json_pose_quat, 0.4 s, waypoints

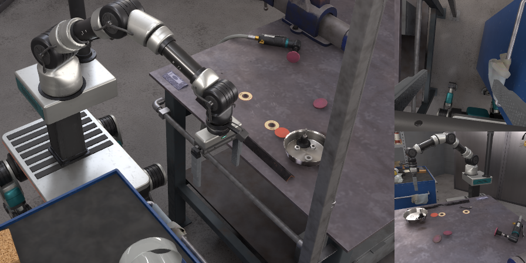R 626 180 952, 0 0 -100, 0 -100 0, 128. Camera 1523 -569 2162, -59 45 -67, 59 80 1
{"arm": {"position": [0.626, 0.180, 0.952], "rotation": [0.000, 1.000, 0.002, 0.000], "gripper": 0.128}}

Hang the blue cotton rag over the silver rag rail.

{"done": true}
